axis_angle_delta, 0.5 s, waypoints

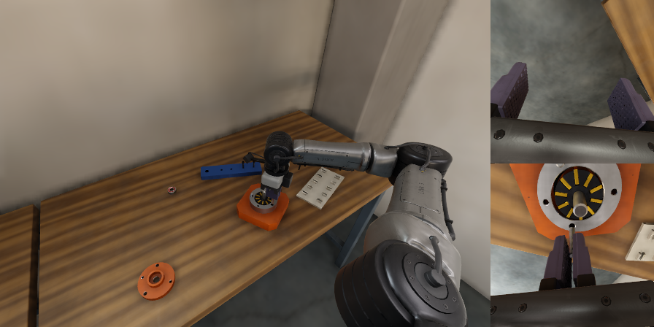R 226 -586 975, 0 0 -100, -20 -98 0, 7. L 517 82 1158, 0 0 -100, 0 -100 0, 94. Base. Head -75 40. Camera 182 -82 1518, 20 -74 -65, -97 -26 0

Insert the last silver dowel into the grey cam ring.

right position: 0.0 -0.1 -0.9; gripper: 0.0
left position: 0.0 0.0 0.0
